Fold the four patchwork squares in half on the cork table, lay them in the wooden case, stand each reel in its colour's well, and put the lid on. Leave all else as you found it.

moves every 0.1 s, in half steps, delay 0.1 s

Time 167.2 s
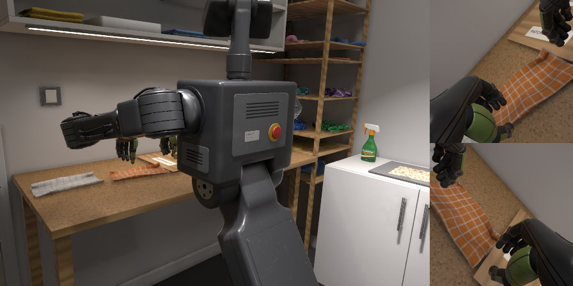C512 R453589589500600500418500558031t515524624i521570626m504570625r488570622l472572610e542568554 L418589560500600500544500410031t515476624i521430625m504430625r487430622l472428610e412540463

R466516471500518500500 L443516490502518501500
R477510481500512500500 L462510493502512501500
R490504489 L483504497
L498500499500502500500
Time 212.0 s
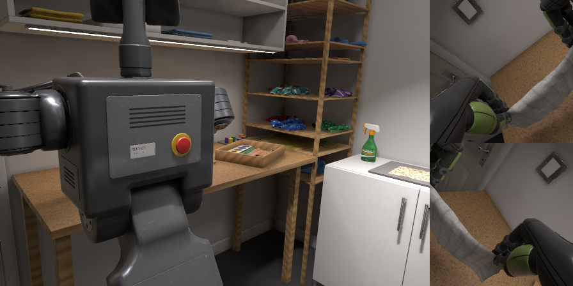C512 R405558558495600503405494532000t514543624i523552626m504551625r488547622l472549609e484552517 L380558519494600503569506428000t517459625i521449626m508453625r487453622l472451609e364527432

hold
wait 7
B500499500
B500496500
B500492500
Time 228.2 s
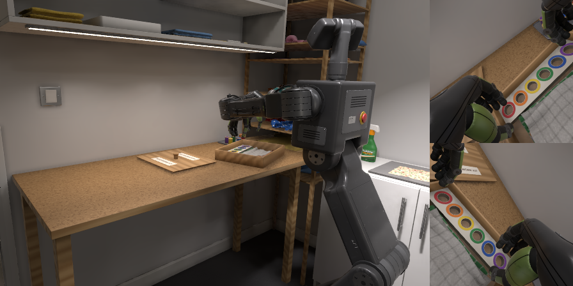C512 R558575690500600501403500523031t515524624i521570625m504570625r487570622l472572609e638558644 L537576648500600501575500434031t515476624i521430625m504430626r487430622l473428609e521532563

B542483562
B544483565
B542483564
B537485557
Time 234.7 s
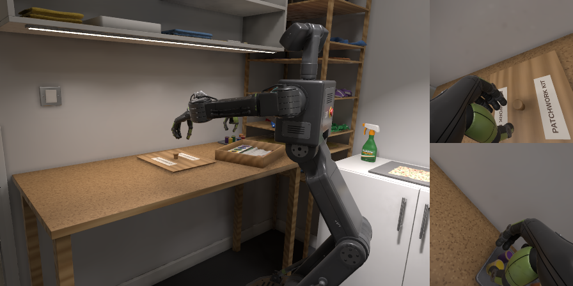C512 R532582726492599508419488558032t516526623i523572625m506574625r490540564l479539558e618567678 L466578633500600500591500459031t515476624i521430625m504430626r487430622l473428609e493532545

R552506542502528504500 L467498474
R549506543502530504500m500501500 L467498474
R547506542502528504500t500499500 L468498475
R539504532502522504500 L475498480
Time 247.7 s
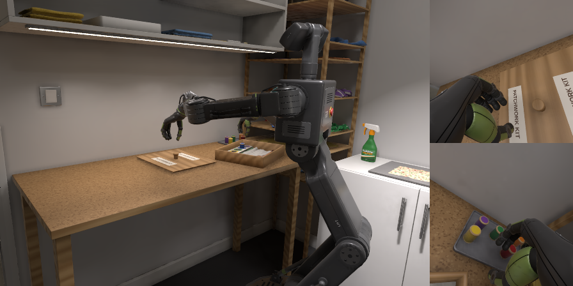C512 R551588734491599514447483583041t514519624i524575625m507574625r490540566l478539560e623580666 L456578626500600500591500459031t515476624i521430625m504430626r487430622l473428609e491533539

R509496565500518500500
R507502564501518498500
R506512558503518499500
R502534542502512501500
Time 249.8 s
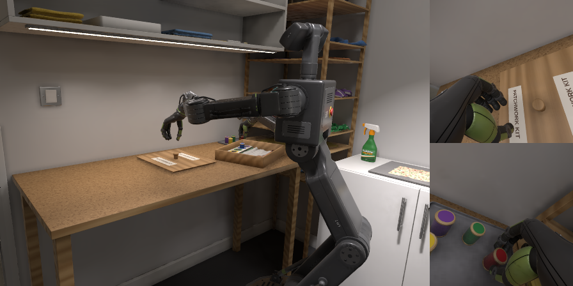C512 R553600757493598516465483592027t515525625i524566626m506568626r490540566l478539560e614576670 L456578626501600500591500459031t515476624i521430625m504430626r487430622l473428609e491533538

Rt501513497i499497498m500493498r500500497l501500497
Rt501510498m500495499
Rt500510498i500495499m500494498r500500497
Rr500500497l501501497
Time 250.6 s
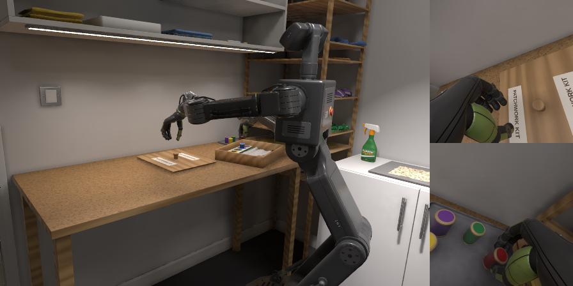C512 R553600757493598516465483592023t515528624i524566625m506566625r490540560l479540555e614576670 L456578626501600500591500459031t515476624i521430625m504430626r487430622l473428609e491533538

R499478497r500501497l500500498
R499458497i499495499l500501498
R501438498
R500428493t500513497r499501499
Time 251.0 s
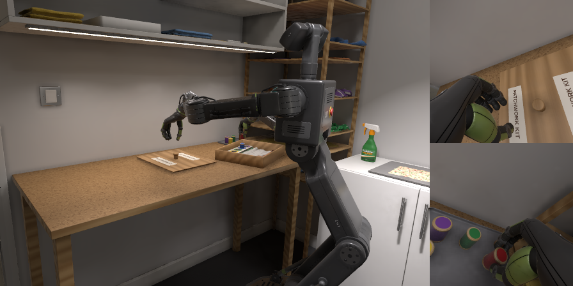C512 R553594757493598516465483592023t515528624i524566625m507566625r490541557l479540552e613575671 L456578626501600500591500459031t515476624i521430625m504430626r487430622l473428609e491533538

R494436475500494500500l500501499
R489452453500490500500
R484474435500486500500i499494498m499492497r500502499
R479490428500484500500t501514496
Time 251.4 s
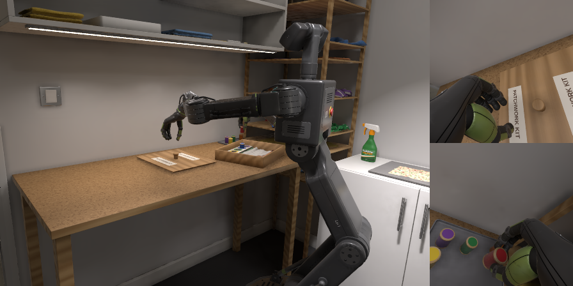C512 R551582750493598516460482590023t515528624i524567625m507566626r490542556l478542551e614573673 L456578626501600500591499459031t515476624i521430625m504430626r487430622l473428609e491533538

R479496425500482500500
R479498425500482500500
R479500425498482499500
R480498423498482499500
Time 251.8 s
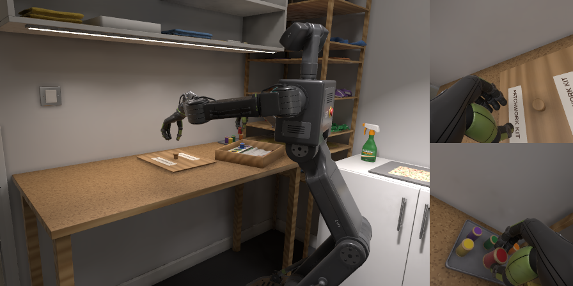C512 R546582734491598515448482584023t515528624i524566625m506566625r490543556l478542551e616578668 L456578625501600500591499459031t515476624i521430625m504430626r487430622l473428609e491533538

R480496423500482500500
R479498425500482500500
R479498425500482500500
R479496425500482500500
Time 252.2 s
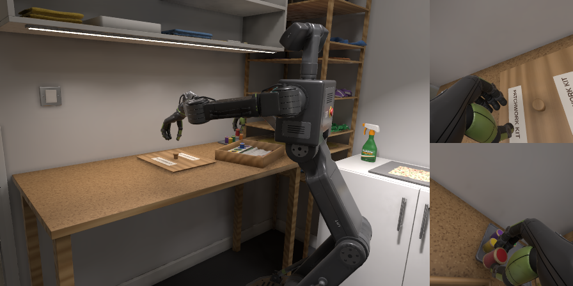C512 R541582717489598514437482576023t515528624i524566625m506566625r490543556l478542551e618582664 L456578625501600500591499459031t515476624i521430625m504430626r487430622l473428609e491533539

R479496425498484499500
R479498425498484499500
R479498425499482502500
R479498425499482502500
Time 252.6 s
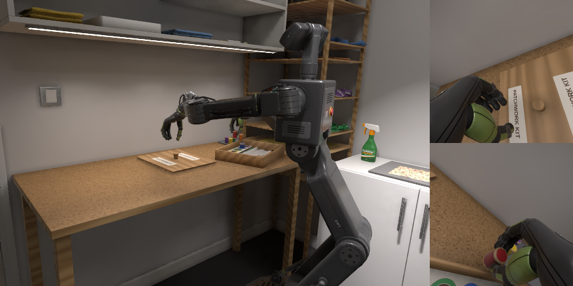C512 R536582701488598512428483567023t515528624i524566625m506566625r490543556l478542551e618585660 L456578626501600500591499459031t515476624i521430625m504430626r487430622l473428609e491533539

R479498425500482500500
R479496425500482500500
R479496425500482500500
R479498425500482500500
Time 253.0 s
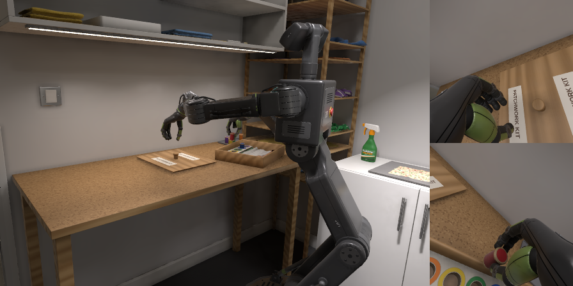C512 R531582685486598510419482557023t515528624i524566625m506566625r490543556l478542551e616587657 L456578626501600500591500459031t515476624i521430625m504430626r487430622l473428609e491533539

R479498425498482499500
R479498425498484499500
R477496424500482500500
R479498425500482500500
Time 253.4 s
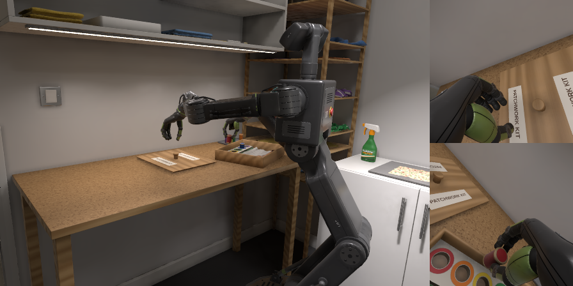C512 R526583668485599508413483545023t515528624i524566625m506566625r490543556l478542551e613589653 L456578625501600500591500459031t515476624i521430625m504430626r487430622l473428609e491533539

R479500425500482500500
R480508431500482500500
R488532452499488502500
R495556473
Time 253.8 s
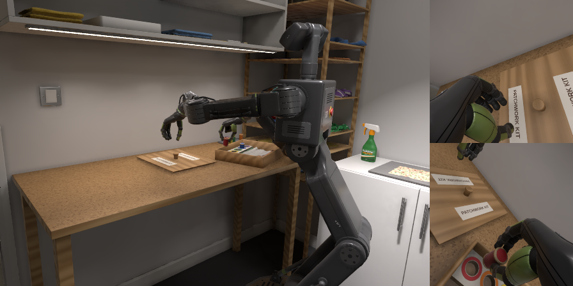C512 R521584653484599507407483533023t515528624i524566625m506566625r490543556l478542551e608590649 L455578625501600500591500459031t515476624i521430625m504430626r487430622l473428609e491533539

R500554488
R502538497
R502518501
hold
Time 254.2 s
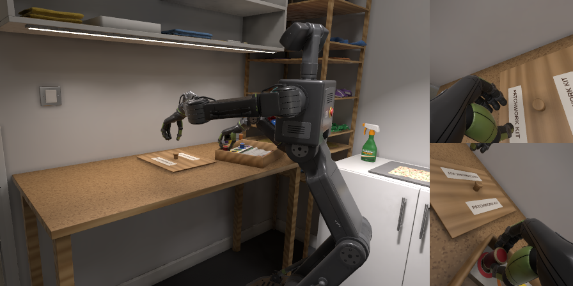C512 R521595651484599506407483533023t515528624i524566625m506566625r490543556l478542551e615593645 L456578625501600500591500459031t515476624i521430625m504430626r487430622l473428609e491533539

R501498498
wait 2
R504498498
R507498500
R507498500
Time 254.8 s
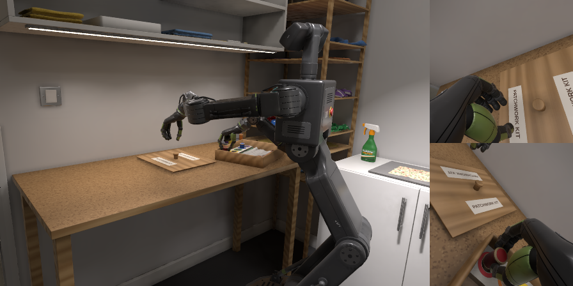C512 R521595651484598506407483533023t515528624i524566625m506566625r490543556l478542551e615593644 L455578625501600500591500459031t515476624i521430625m504430626r487430622l473428609e491533539

hold
R501500498
R501504498
R501506498
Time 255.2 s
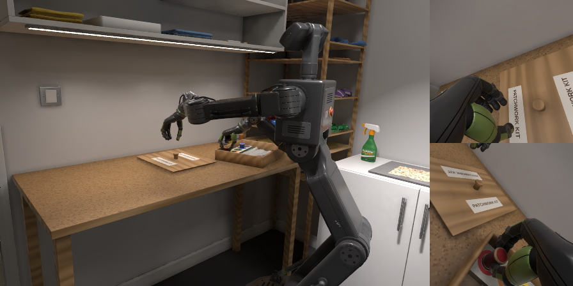C512 R522595651484598506407483533023t515528624i524566625m506566625r490543556l478542551e616594645 L456578625501600500591500459031t515476624i521430625m504430626r487430622l473428609e491533539

R501506498
R501506498
R503508499
hold
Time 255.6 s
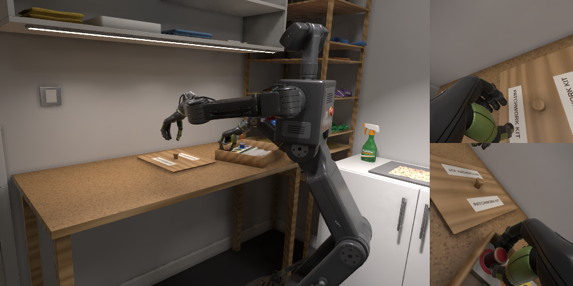C512 R522597651484598506407483533023t515528624i524566625m506566625r490543556l478542551e617594644 L455578625501600500591500459031t515476624i521430625m504430626r487430622l473428609e491533539

R501500498
hold
hold
R502498497t500510498i499495499m500494498
Rt500503499i500498499m500498499
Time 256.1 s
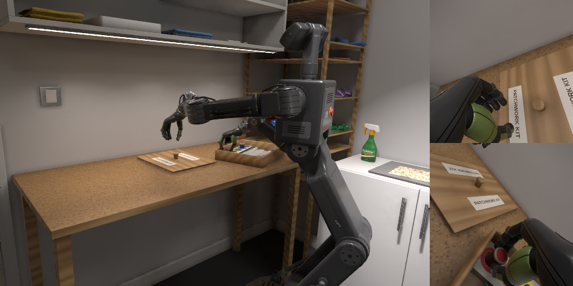C512 R522598651484598506407483533023t515528624i524566625m506566625r490543556l478542551e618594644 L456578625501600500591500459031t515476624i521430625m504430626r487430622l473428609e491533539

R505496496t500499500i500501500m500501500
R505494496t500497500i500503500m500503500
R504492498t500497500i500504500m500504500
R501490498t500497500
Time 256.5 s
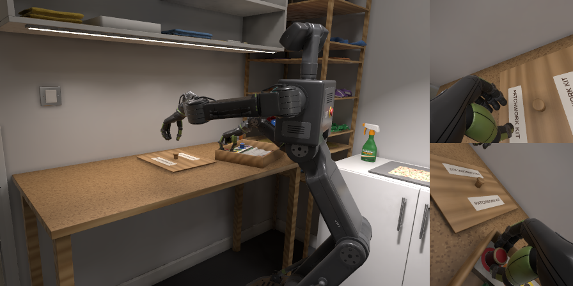C512 R522598651484598506407483533026t515526624i524568625m506567625r490543556l478542551e618594644 L455578625501600500591499459031t515476624i521430625m504430626r487430622l473428609e491533539

R501486498t500497500i500501500r500499501l500499501
R501480498r500499502
R501476498r500498506l501498505
R501472498r500499504l501499504
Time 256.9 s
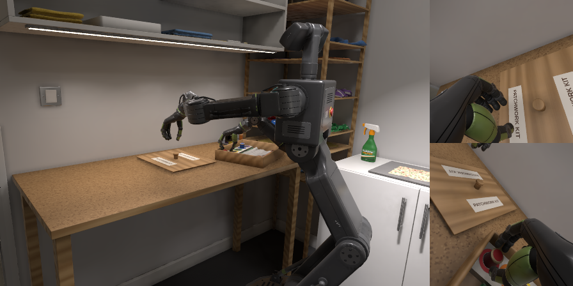C512 R522595651484598506407483533032t515523624i524570625m506570625r490542557l478541551e617594644 L455578625501600500591500459031t515476624i521430625m504430626r487430622l473428609e491533539

R501472498r500497504
R501476498i500501500r500499505l500499505
R501484498
hold
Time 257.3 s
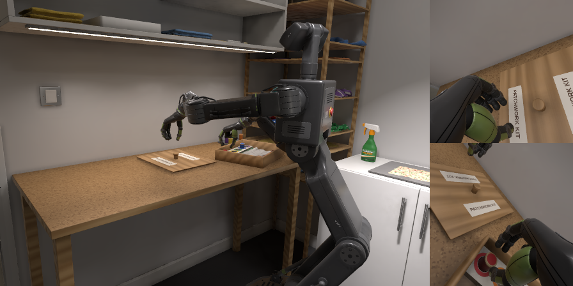C512 R522590651484598506407483533033t515523624i524570625m506570625r490540562l479539556e613593646 L455578625501600500591500459031t515476624i521430625m504430626r487430622l473428609e491533539

hold
Rr500500501
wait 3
R503500499
hold
R501498498
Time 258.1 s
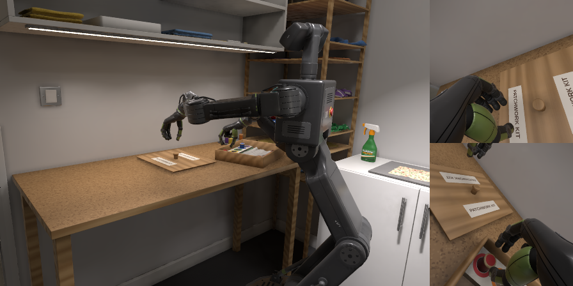C512 R522589651484599506407483533033t515523624i524571625m506570625r490540566l478539560e613593646 L455578625501600500591500459031t515476624i521430625m504430626r487430622l473428609e491533539

hold
hold
R505498518501502498500t500496500i500504500m501504500
R511496542501508498500
R516496565503512499500
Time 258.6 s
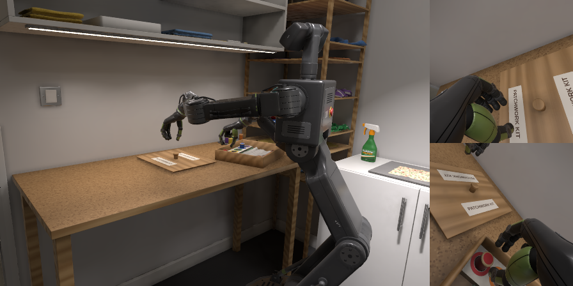C512 R523589654485599506407483534036t515521624i524573625m506572625r490540566l478539560e613592647 L455578625501600500591500459031t515476624i521430625m504430626r487430622l473428609e491533539

R520496577503514499500
R521496582501516498500
R521496582502518497500
R520496581504518498500
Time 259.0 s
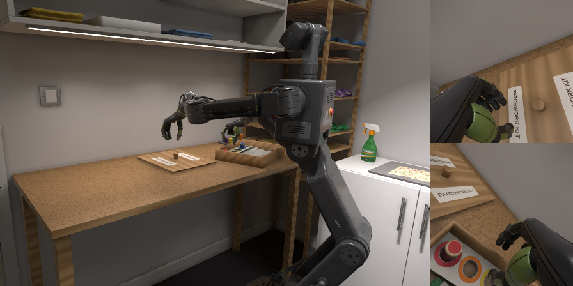C512 R527589671487599509412484544041t514519624i524575625m507574625r490540566l478539560e617590652 L456578626501600500591500459031t515476624i521430625m504430626r487430622l473428609e491533539

R519496583504516498500
R520496584503516499500
R520496581503516499500
R520496581504516498500
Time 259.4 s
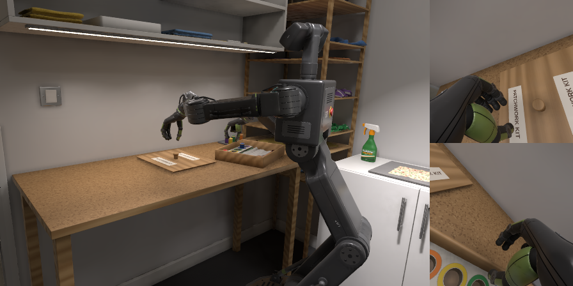C512 R531589690489599512418484555041t514519624i524575625m507574625r490540566l478539560e619587657 L455578626501600500591500459031t515476624i521430625m504430626r487430622l473428609e491533539

R521494582504516498500
R520494581504516498500
R520494581504518498500
R520496581503518499500
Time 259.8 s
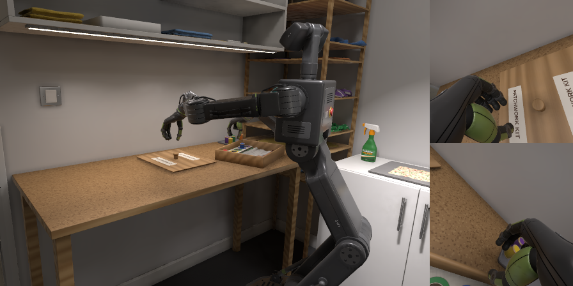C512 R536588709493599515425485564041t514519624i524575625m507574625r490540566l478539560e619583662 L456578626500600500591500459031t515476624i521430625m504430626r487430622l473428609e491533539

R520496581503516499500
R520496581504516498500
R520494581504516498500
R520494581504516498500
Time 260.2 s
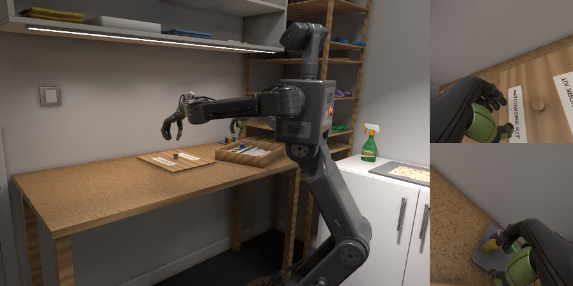C512 R540588728496598517434485573041t514519624i524575625m507574625r490540566l478539560e618579667 L456578626500600500591500459031t515476624i521430625m504430626r487430622l473428609e491533539

R519496578504516498500
R519496578504516498500
R520494581503516499500
R519494583503516499500
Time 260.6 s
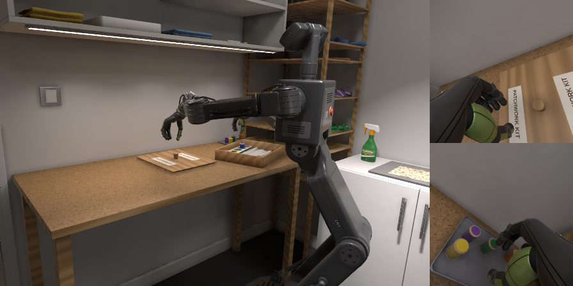C512 R544588747500598519443484580041t514519624i524575625m507574625r490540566l478539560e614573673 L456578626500600500591500459031t515476624i521430625m504430626r487430622l473428609e491533538

R518496580506516499500
R518498580506518499500
R518504576504516498500
R515530559503510499500
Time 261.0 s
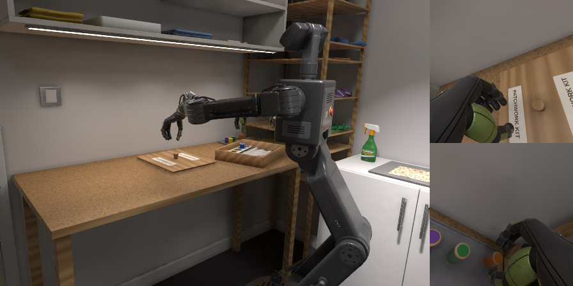C512 R549588766504598521454483587041t514519624i524575625m507574625r490540566l478539560e608565678 L456578626500600500591500459031t515476624i521430625m504430626r487430622l473428609e491533538

R509556539503506499500
R504556519
R502540508
R500520500
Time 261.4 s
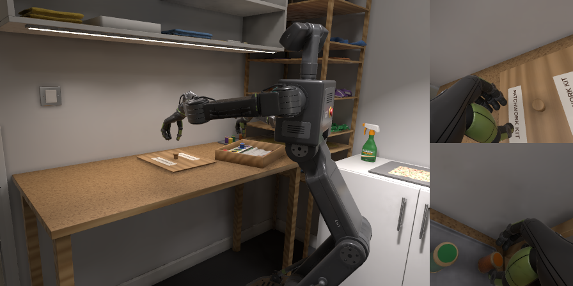C512 R551598775505598521457483589041t514519624i524575625m507574625r490540566l478539560e602560680 L456578626500600500591500459031t515476624i521430625m504430626r487430622l473428609e491533538

hold
hold
hold
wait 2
R502496494
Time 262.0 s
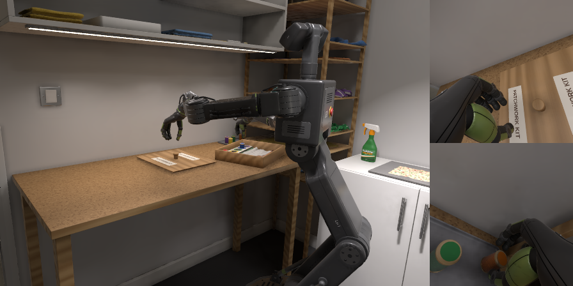C512 R550600775505597522457483589041t514519624i524575625m507574625r490540566l478539560e602561679 L456578626501600500591500459031t515476624i521430625m504430626r487430622l473428609e491533538

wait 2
R502494497
hold
Rt501506500i500496500m500495500
R504496498
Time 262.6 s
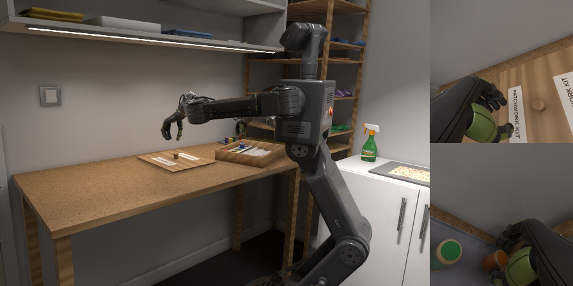C512 R551600775505597522457483589041t514519624i524575625m507574625r490540566l478539560e602561679 L456578626501600500591500459031t515476624i521430625m504430626r487430622l473428609e491533538

R507498497t500506500m500495500
R507498497t500505500i500496500m500495500
Rt500504500m500495500
Rt500504500i500496500m500495500
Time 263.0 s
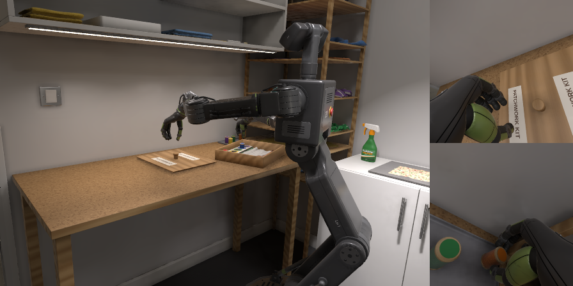C512 R551600775505597522457483589028t515526624i524570625m507568625r490540566l478539560e603561679 L456578626501600500591500459031t515476624i521430625m504430626r487430622l473428609e491533538

Rt500499500i500496501m499500500
hold
Rt500505499i499500500m500497499
Rt501511497i499499498m500494498r500501498l501501498
